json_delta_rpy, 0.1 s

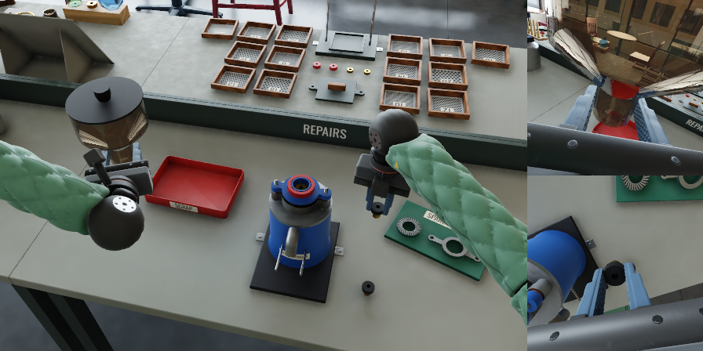R 817 -314 203, 0 0 -100, -9 -100 0, 25. L 669 179 371, 86 48 -16, 49 -87 0, 47. Base. Camera 102 -318 1016, 65 24 -72, 31 -95 -4

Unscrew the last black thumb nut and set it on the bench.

{"right": {"position": {"x": 0.2, "y": -6.5, "z": -21.1}, "rotation": {"roll": 0.1, "pitch": 0.1, "yaw": -3.0}, "grip": 0.00}, "left": {"grip": 0.34}}
